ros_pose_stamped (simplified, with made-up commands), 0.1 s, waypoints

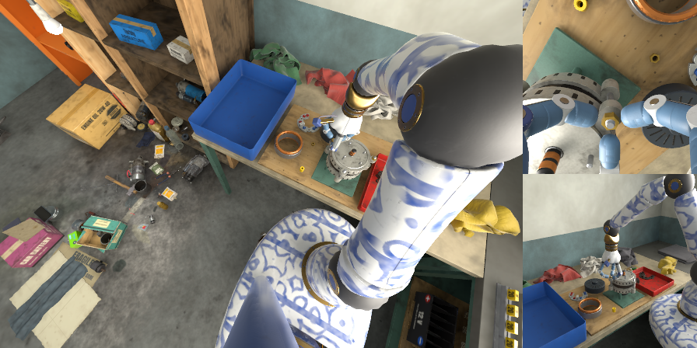R 439 143 138, 0 0 -100, 99 12 0, 23, tips 0 -20 133, 16 10 133, -17 10 133. Base. Camera -8 179 711, 35 19 -92, 48 -88 0
pose: {position: {x: 0.4388, y: 0.1425, z: 0.1383}, orientation: {x: -0.663, y: -0.749, z: 0.000, w: 0.001}}
gripper: {position: 0.0229}
thumb: {thumb_x: 0.0000, thumb_y: -0.0198, thumb_z: 0.1328}
index: {index_x: 0.0164, index_y: 0.0096, index_z: 0.1328}
middle: {middle_x: -0.0170, middle_y: 0.0097, middle_z: 0.1327}
base: {forward: 0.0000, left: 0.0000, turn_left: 0.000}

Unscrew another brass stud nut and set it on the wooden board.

pose: {position: {x: 0.4389, y: 0.1425, z: 0.1389}, orientation: {x: -0.768, y: -0.640, z: 0.000, w: 0.000}}
gripper: {position: 0.0231}
index: {index_x: 0.0166, index_y: 0.0096, index_z: 0.1327}
middle: {middle_x: -0.0173, middle_y: 0.0104, middle_z: 0.1326}
base: {forward: -0.0001, left: -0.0002, turn_left: 0.000}
